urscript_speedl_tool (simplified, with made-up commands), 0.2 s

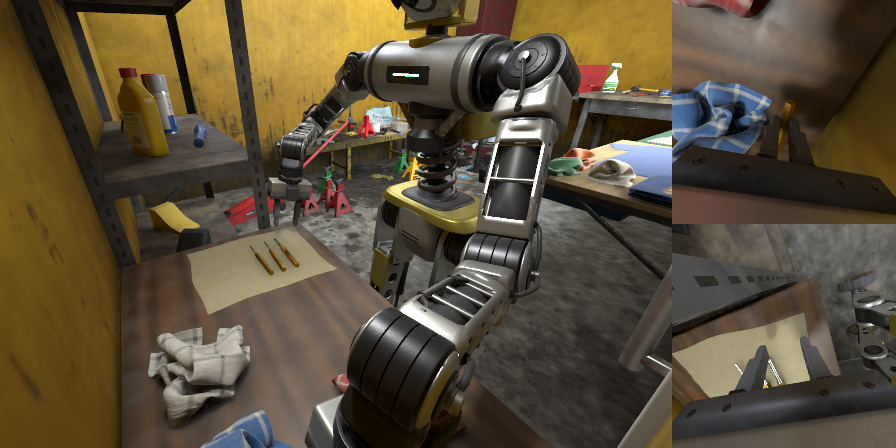R -151 411 810, -17 98 -11, 91 20 38, 45. L -4 391 123, -22 97 -14, 53 0 -85, 13. Base. Camera 1269, -1 46 89, 100 2 0

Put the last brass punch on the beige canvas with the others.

right: speedl(in_tool([0.000, 0.000, 0.000, 0.00, 0.00, 0.00]), a=5)
right: rq_move(151)
left: speedl(in_tool([0.058, -0.056, -0.151, 0.11, -0.30, 0.24]), a=5)
left: rq_move(239)
set_base([0.000, 0.000, 0.00])
